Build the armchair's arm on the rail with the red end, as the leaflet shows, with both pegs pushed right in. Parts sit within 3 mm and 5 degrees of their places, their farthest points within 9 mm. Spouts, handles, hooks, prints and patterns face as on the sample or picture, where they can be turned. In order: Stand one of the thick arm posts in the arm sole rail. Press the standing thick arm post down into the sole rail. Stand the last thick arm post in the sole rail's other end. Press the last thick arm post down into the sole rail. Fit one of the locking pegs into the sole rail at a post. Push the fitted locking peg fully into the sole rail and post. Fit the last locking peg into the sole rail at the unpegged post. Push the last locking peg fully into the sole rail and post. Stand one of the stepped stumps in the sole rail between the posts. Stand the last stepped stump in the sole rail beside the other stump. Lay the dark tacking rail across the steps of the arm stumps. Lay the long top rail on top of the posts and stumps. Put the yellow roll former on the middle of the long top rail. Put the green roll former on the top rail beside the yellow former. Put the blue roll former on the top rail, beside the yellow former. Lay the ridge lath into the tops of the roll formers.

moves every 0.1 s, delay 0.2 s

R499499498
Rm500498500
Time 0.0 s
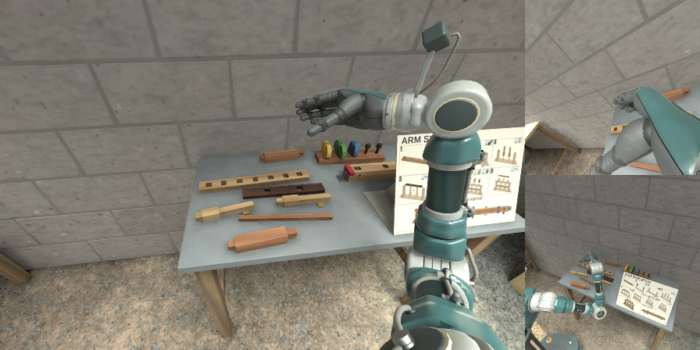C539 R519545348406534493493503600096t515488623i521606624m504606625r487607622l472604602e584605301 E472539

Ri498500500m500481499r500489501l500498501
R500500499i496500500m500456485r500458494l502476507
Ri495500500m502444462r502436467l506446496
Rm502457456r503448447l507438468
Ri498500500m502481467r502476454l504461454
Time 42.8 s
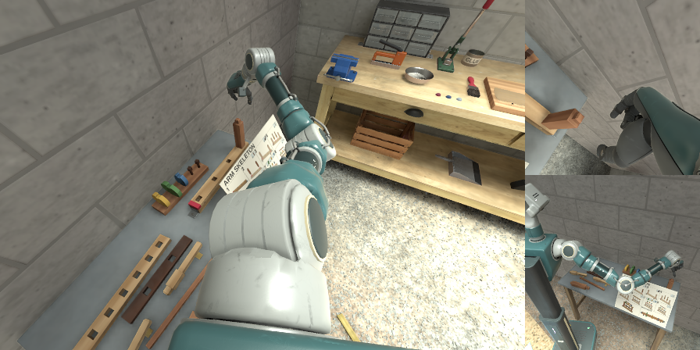C552 R476618435514594532409499541031t515515625i515578626m506544574r490540566l479539560e528593341 E416552

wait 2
B499501500
B495505500
B486514500
B476524501
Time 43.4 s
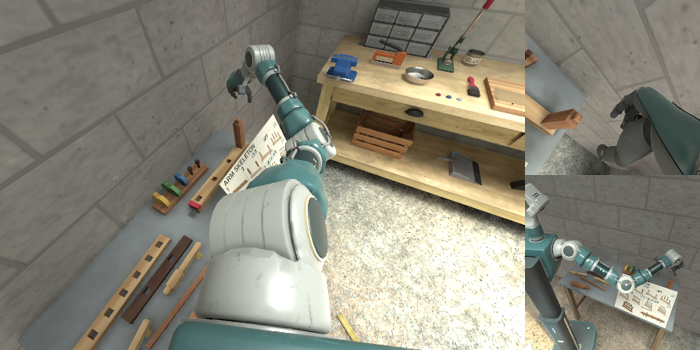C552 R476618435514594532409500541031t515515625i515578626m506544574r490540566l479539560e528593340 E416552

B467532501
B461538500
B457542500
B456543501
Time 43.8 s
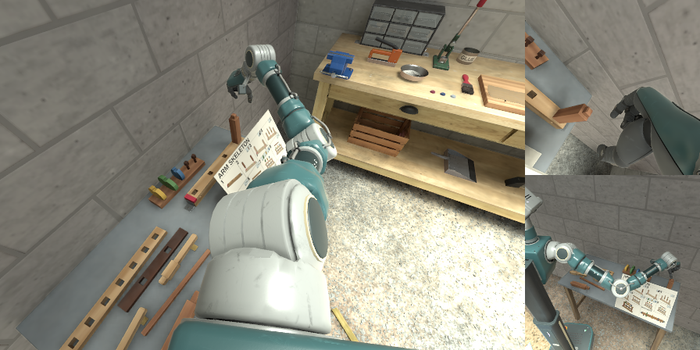C552 R476618434514594532409500541031t515515625i515578626m506544574r490540566l479539560e529593340 E416552

B457542501
B461538501
B467532501
B475524501
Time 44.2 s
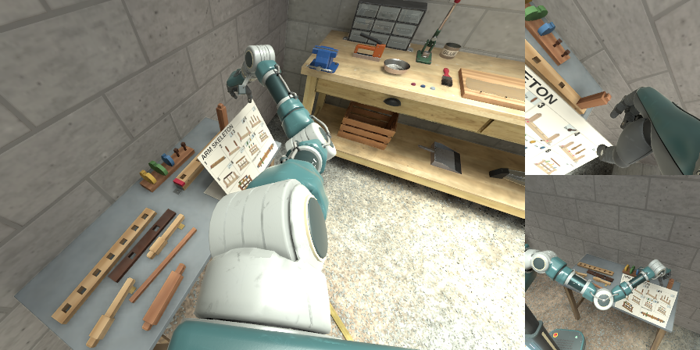C552 R476618435514594532409499541031t515515625i515578626m506544574r490540566l479539560e527593342 E416552

B485515500
B494506500
hold
hold
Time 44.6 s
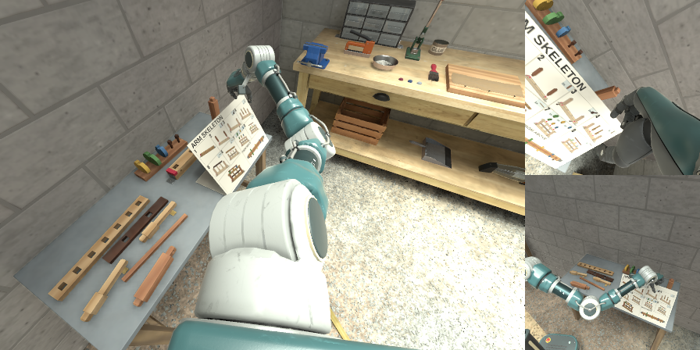C552 R475618436513594532409499541031t515515625i515578626m506544574r490540566l479539560e526593343 E416552

hold
hold
hold
hold
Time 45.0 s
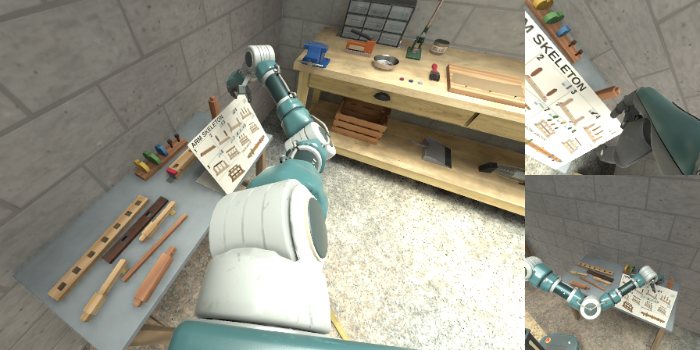C552 R476618435514594532409500541031t515515625i515578626m506544574r490540566l479539560e528593341 E416552

hold
hold
hold
E508501
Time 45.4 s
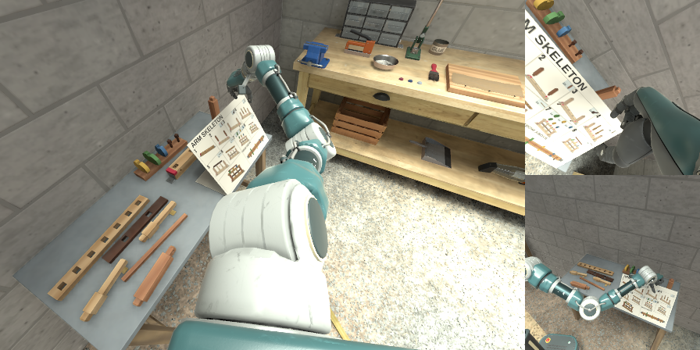C552 R476618435514594532409500541031t515515625i515578626m506544574r490540566l479539560e528593341 E416552

E530502
E562504
E595507
E621509
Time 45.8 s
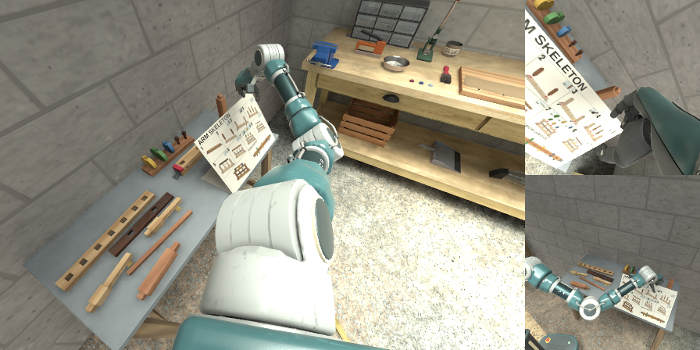C553 R498618437517594530414500550031t515515625i515578626m506544574r490540566l479539560e539593338 E422552

E636510
E636509
E622508
E595506
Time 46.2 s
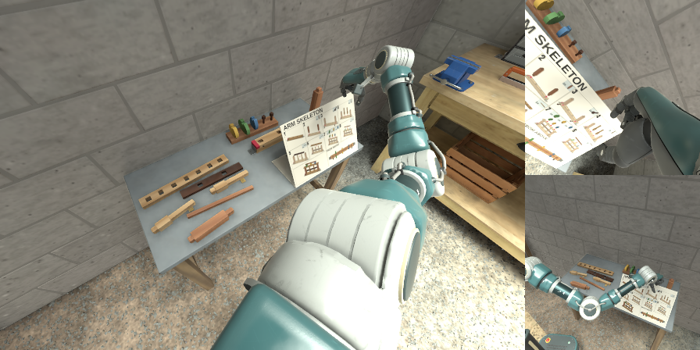C555 R606617409530594517452500588031t515515625i515578626m506544574r490540566l479539560e590592303 E454555

E559504
hold
hold
hold
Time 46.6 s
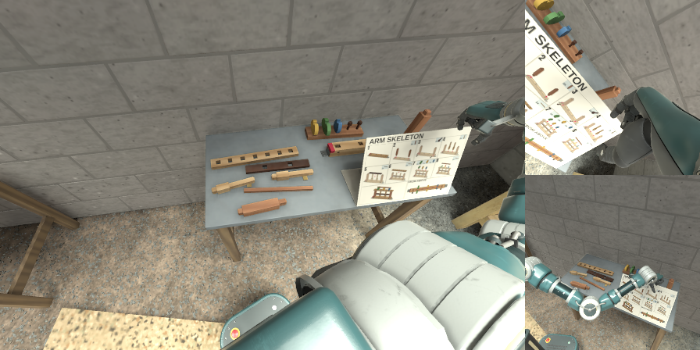C556 R657617366534594506483500599031t515515625i515578626m506544574r490540566l479539560e608592271 E472556

hold
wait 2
R483503497i500501500
R468508495t500498500i500503500
R462510494
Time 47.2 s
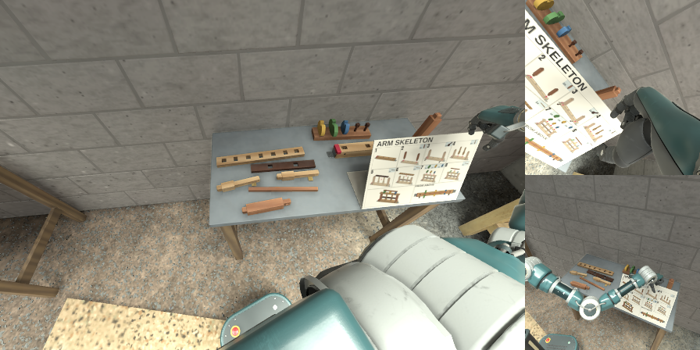C556 R658617364534594506485499599031t515515625i515578626m506544574r490540566l479539560e608593268 E473556

R463509494
R463509495500499500500
R463510495
R460511494
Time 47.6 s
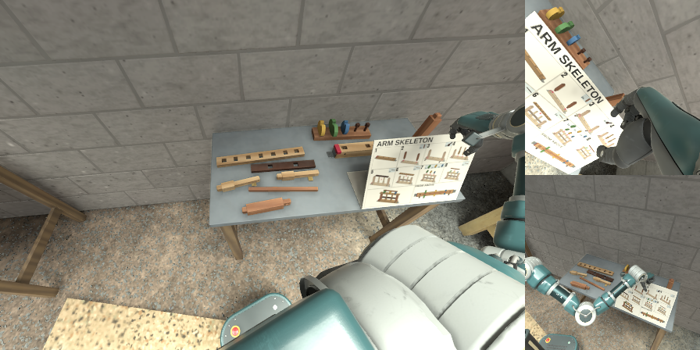C556 R643622361534594506484499599034t515513625i515580626m506544574r490540566l479539560e605601261 E473556

R456512494
R451513494500499500500
R448514493
R447515493
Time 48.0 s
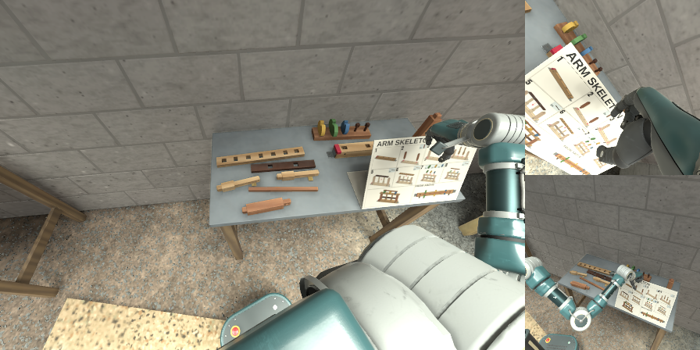C556 R624627359534594506483499599034t515513625i515580626m506544574r490540566l479539560e600608255 E473556

R447515493
R447515493500499500500
R447515493
R447515493
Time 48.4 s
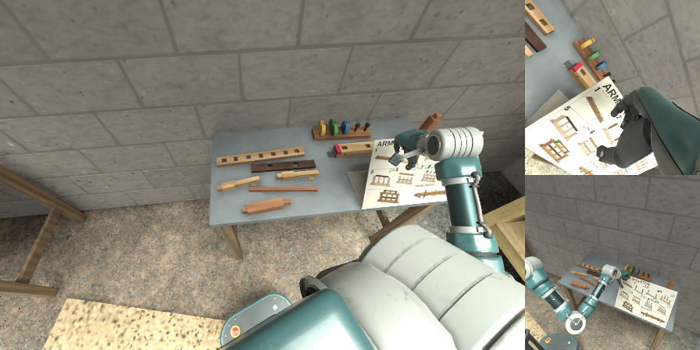C556 R602633355534594507483499598034t515513625i515580626m506544574r490540566l479539560e594614250 E473556

R447515493499499500500
R447516493
R447516493500499501500
R447516493
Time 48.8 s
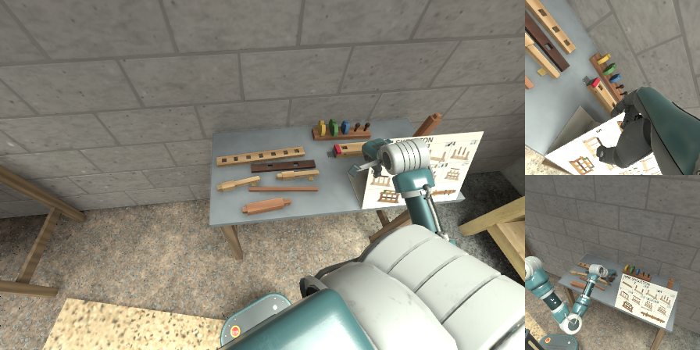C556 R579640351535594507481500598034t515513625i515580626m506544574r490540566l479539560e586621249 E473556

R447516493500499500500
R447516493
R447516492
R447517492
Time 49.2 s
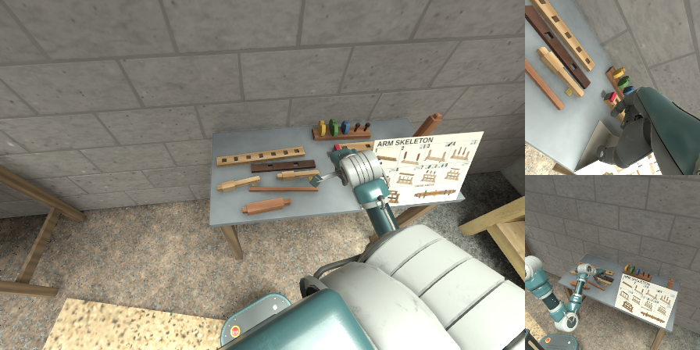C556 R556647348534594507480500598034t515513625i515580626m506544574r490540566l479539560e576628250 E473556

R447517493500499500500
R448518493
R448518492500499500500
R448518492e479506507
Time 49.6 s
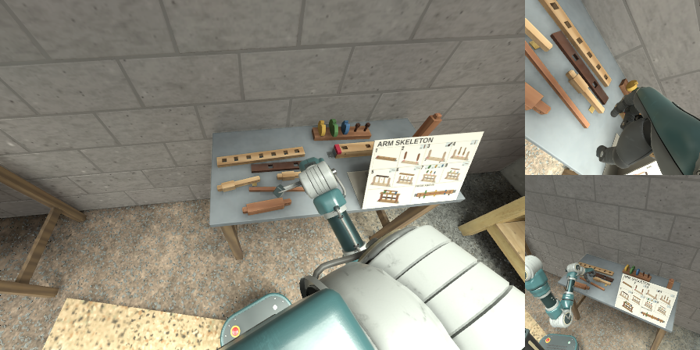C556 R533655345534594508479500598034t515513625i515580626m506544574r490540566l479539560e562634250 E473556

R448518493500499501500e487503514
R449519494500499501500e490502519
R449520493e488502521
R451521493500499500500e486502521
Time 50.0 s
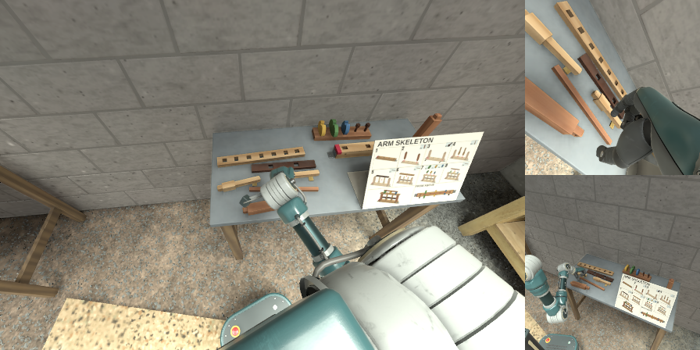C556 R511663341534594508478500598034t515513625i515580626m506544574r490540566l479539560e554636255 E473556

R454521493e486501521
R465521494e490500519
R477519496e497498517
R489511498500499501500e501498511
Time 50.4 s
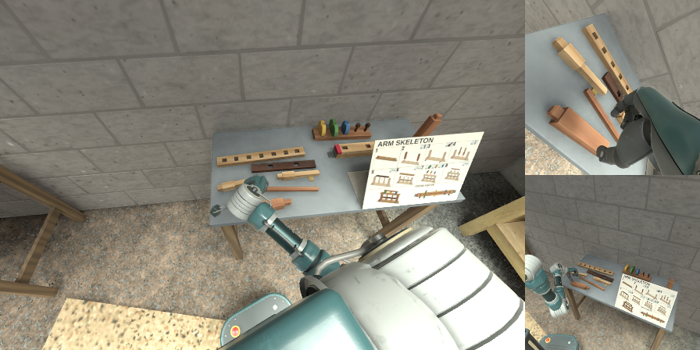C556 R491672338534594508477500597034t515513625i515580626m506544574r490540566l479539560e548636264 E473556

hold
R499499498
hold
hold
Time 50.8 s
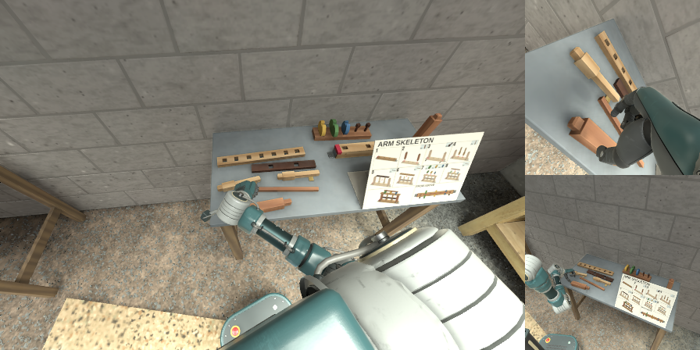C556 R487677337534594508477500597034t515513625i515580626m506544574r490540566l479539560e548636267 E473556

R500500499
R501501499
R502501499
hold
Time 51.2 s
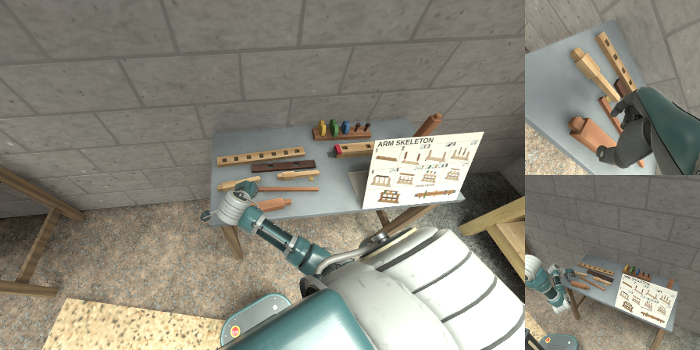C556 R487677337533594508477500597034t515513625i515580626m506544574r490540566l479539560e548636267 E473556

hold
hold
R498509498
R496520497
R496525497
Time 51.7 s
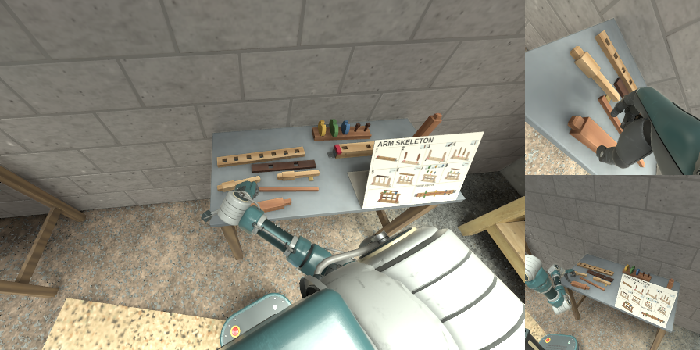C556 R487678337534594508477500597034t515513625i515580626m506544574r490540566l479539560e548636266 E473556

R497524498
R498521498
R499516498
R500508499
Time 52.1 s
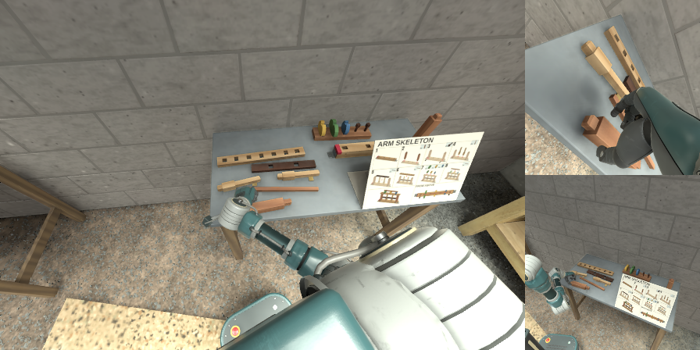C556 R486688337534594508477500597034t515513625i515580626m506544574r490540566l479539560e546636265 E473556

hold
hold
hold
hold
hold
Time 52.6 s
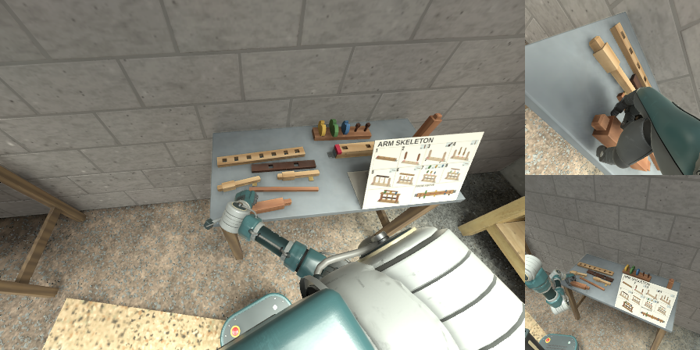C556 R486691337533594508477500597034t515513625i515580626m506544574r490540566l479539560e546636265 E473556

R499499499
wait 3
Rt500506500i500495500
hold
Ri500495500
Rt500504500i500493500
Rt500504500i500493500
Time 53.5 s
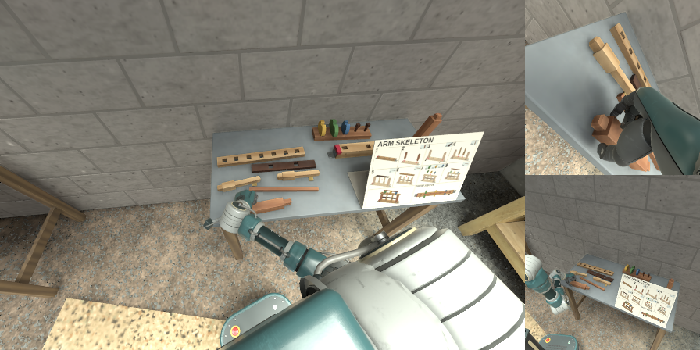C556 R486691337533594508477500597026t515518625i515576626m506544574r490540566l479539560e546636265 E473556

Rt500504500i500493500
Rt500505500i500492500
Rt500501500i500497499
Rt500504499i500494498m500500499r500500499l500500499
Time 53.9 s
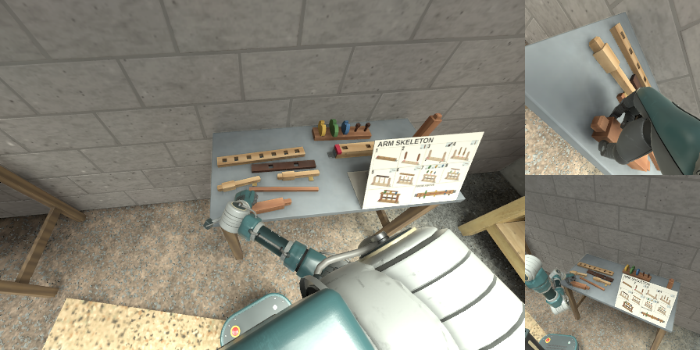C556 R486691337533594508477500597020t515522625i515569626m506544574r490540566l479539560e546636265 E473556

Rt500505499m500500497r500500498l501500498
R501495499t500507499i500494499r500500497l501500497
R503486499t501506499m500500497r500500497
R505479500m500500497l500501498
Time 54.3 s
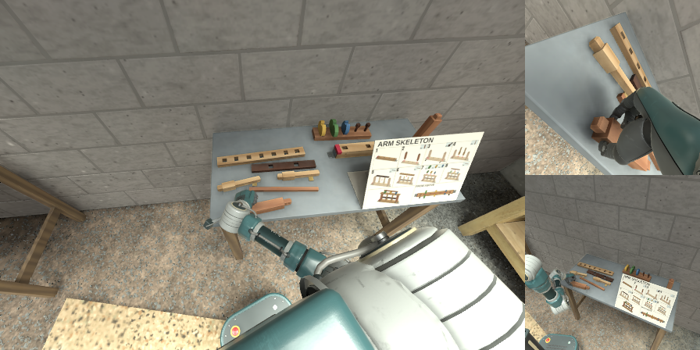C556 R486689336534594508477500597019t515522625i515568626m506544571r490540563l479539557e546636265 E473556

R506475500501500499500e507498505
R507473500501500497500i501494499r499501498l500501499
R509473501501500497500
R512475502501500497500
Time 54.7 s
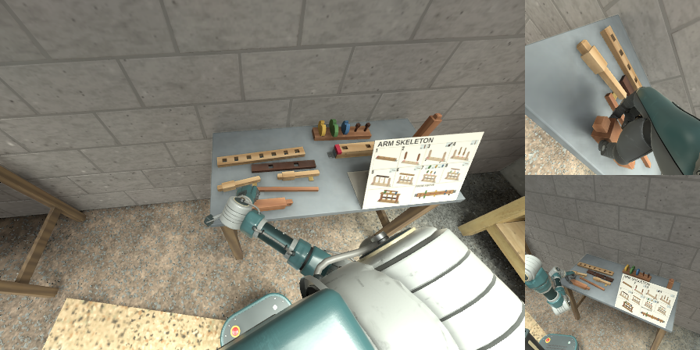C556 R489680337535593509476500597019t515522625i515568626m506544569r490540562l479540556e549636266 E473556

R514476502500500496500
R516477502500501496500
R517478503501501496500
R518480503501500496500
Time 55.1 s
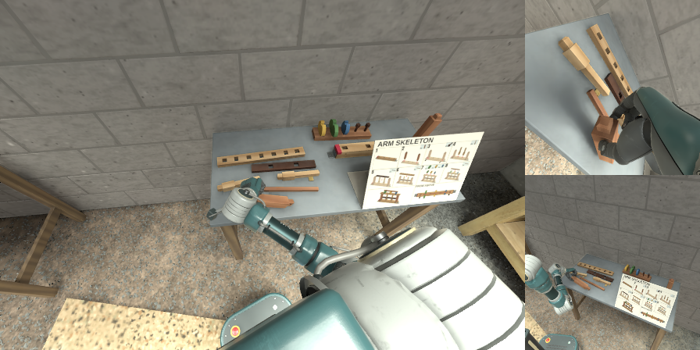C556 R496669339540591510477500597019t515522625i515568626m506544569r490541561l479540556e552635268 E473556

R520482503501500496500
R522484503501500497500
R523485504501500497500e519494506
R523486504501500497500t499506499l500500499e519493506
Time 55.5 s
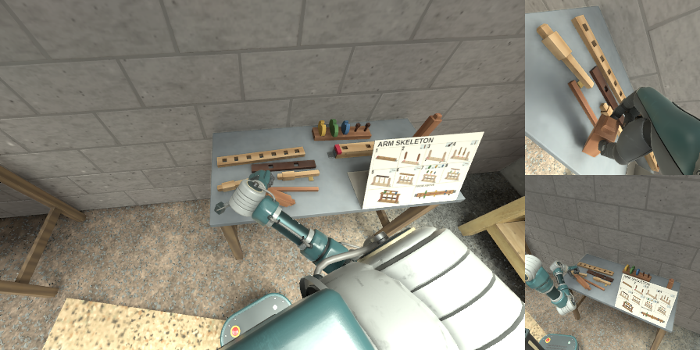C556 R504662341544589511477500597019t516522625i515568626m506544569r490541561l479540556e558633269 E473556

R522486504500500496500
R518482502500500497500
R513477501
R509475500
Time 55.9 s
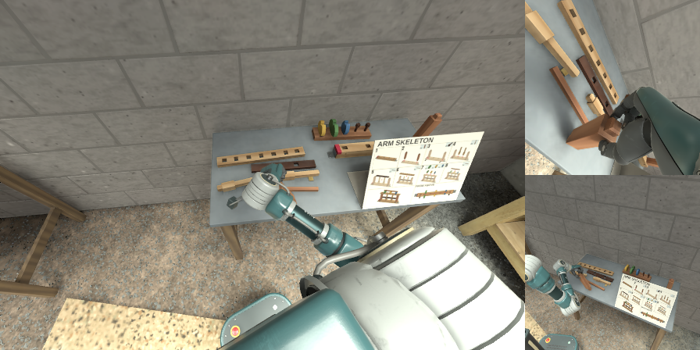C556 R513655343548587512476500597019t515522625i515568626m506544569r490541560l478540555e565630271 E473556

R506476500
R503483500
R500492500
R499498499
